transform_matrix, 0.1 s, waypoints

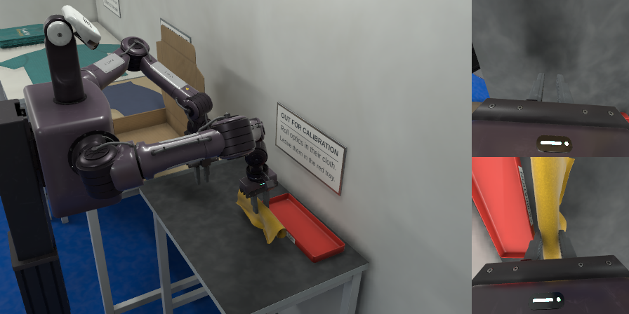R 565 -64 92, 12 0 -99, -99 -4 -12, 29. L 463 179 81, 0 0 -100, 100 4 0, 21. Base. Camera -68 -1209 1049, 37 78 -51, 90 -43 0
right matrix: 0.039 -0.992 0.116 0.565 -0.999 -0.039 0.005 -0.064 0.000 -0.116 -0.993 0.092; gripper: 0.029
left matrix: -0.036 0.999 0.003 0.463 0.999 0.036 -0.002 0.179 -0.003 0.003 -1.000 0.081; gripper: 0.021
base: 0.000 0.000 0.000

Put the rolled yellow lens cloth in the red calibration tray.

right matrix: 0.039 -0.991 0.129 0.616 -0.999 -0.039 0.002 -0.083 0.003 -0.129 -0.992 0.091; gripper: 0.019
left matrix: -0.037 0.999 0.014 0.463 0.999 0.037 0.001 0.180 0.001 0.014 -1.000 0.081
